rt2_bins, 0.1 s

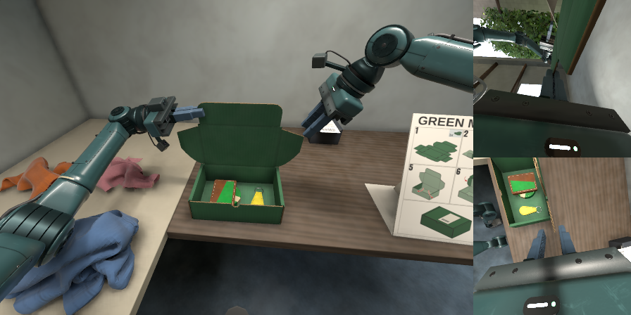R 560 -177 224, 24 43 -87, 97 -9 22, 27. L 578 92 258, -11 -98 17, 98 -8 18, 2. Base. Head 0 36. Camera 117 0 454, 81 0 -59, 0 -100 0

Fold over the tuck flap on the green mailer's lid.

0 130 132 121 127 129 127 204 128 128 128 128 128 128 254 128 128 128 128 128
